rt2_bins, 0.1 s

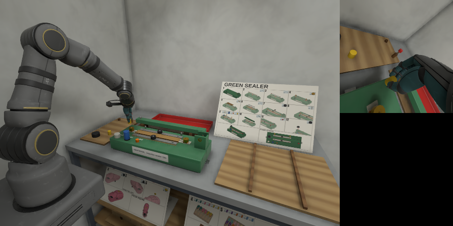R 520 70 104, 5 3 -100, 83 55 6, 10, tips 13 28 104, 20 50 106, 5 50 105. Base. Camera -125 -499 437, 84 43 -34, 44 -90 -3

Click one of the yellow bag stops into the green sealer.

0 131 112 130 127 128 131 255 128 128 128 128 128 128 128 128 128 128 128 128
